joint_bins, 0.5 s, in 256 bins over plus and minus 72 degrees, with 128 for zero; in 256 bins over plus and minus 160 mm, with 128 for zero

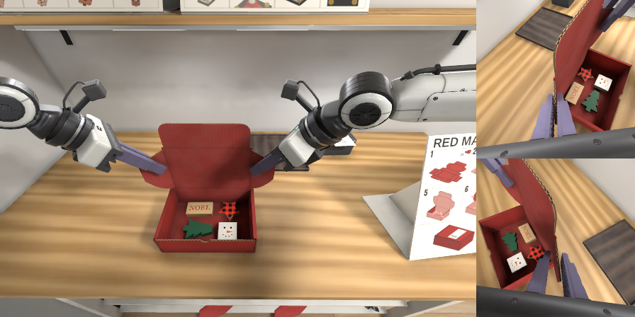R joints 116 43 -114 115 96 -42 19, 487 -52 166, 32 48 -82, 80 -60 -4, 22. L joints 81 68 -73 115 97 -64 -6, 485 196 166, 33 -49 -81, -79 -61 5, 6. Torso joints 397. Base. Head 0 42. Camera 154 0 493, 74 0 -67, 0 -100 0

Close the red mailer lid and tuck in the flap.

115 133 149 88 180 90 32 119 139 114 139 85 166 91 67 55 129 128 128 128 128 128
